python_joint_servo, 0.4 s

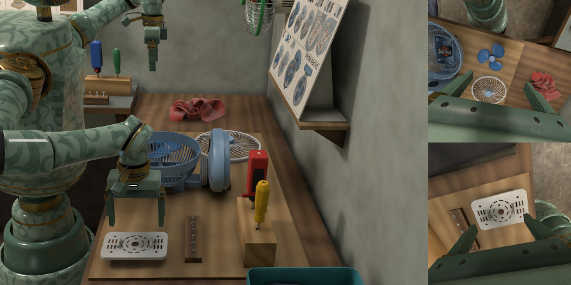R joints 79 87 -83 130 110 -97 -15, 345 -374 101, 0 0 -100, -100 2 0, 100. L joints 131 55 -95 129 -101 116 -144, 351 210 310, 0 0 -100, 0 100 0, 110. Torso joints 295. Base. Camera 449 -1219 700, 7 90 -43, 100 -6 4
right.servo_j([1.379, 1.514, -1.454, 2.275, 1.913, -1.686, -0.261])
right.gripper.move(0.100)
left.servo_j([2.292, 0.955, -1.661, 2.256, -1.767, 2.030, -2.512])
left.gripper.move(0.110)
torso.move(0.295)
base.move(0.000, 0.000, 0.000)

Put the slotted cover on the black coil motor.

right.servo_j([1.372, 1.518, -1.457, 2.272, 1.903, -1.685, -0.285])
